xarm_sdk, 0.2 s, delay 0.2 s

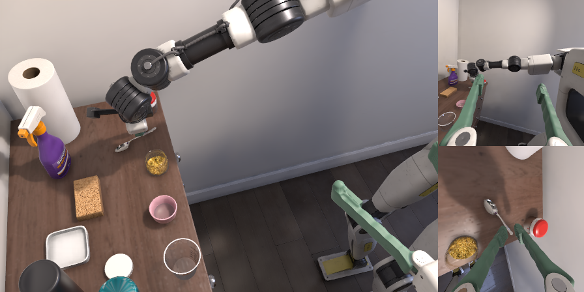R 729 -390 69, -1 -46 -89, 1 -89 46, 17. L 426 142 487, 5 -100 -6, -99 -6 13, 124. Camera 706 338 905, -16 -57 -80, -96 28 0
right.set_servo_cartesian([728.6, -389.6, 69.0, 152.3, 0.7, 0.5])
right.set_gripper_position(117)
left.set_servo_cartesian([425.9, 142.3, 486.8, 115.6, -81.5, -22.6])
left.set_gripper_position(850)

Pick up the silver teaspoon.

right.set_servo_cartesian([727.4, -389.5, 63.0, 152.3, 0.9, 1.0])
left.set_servo_cartesian([427.4, 142.3, 483.6, 115.3, -80.8, -22.3])
